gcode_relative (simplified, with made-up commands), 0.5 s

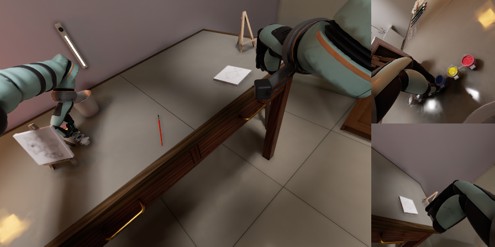R 663 84 169, 45 27 -85, 73 44 53, 0, tips 18 37 67, 14 40 105, 5 37 62. L 470 606 13, 0 -6 -100, 100 4 0, 0, tips 11 -36 105, 14 -44 106, 6 -37 57. Camera 311 45 363, 58 43 -69, 41 -89 -20

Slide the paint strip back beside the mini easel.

T2 G91 G1 X0.0 Y-1.0 Z0.1 A1.7 B-0.1 C0.0 S0.0
T2 M100 (thumb) -1.3 7.1 1.4
T2 M100 (index) -1.9 -9.4 1.2
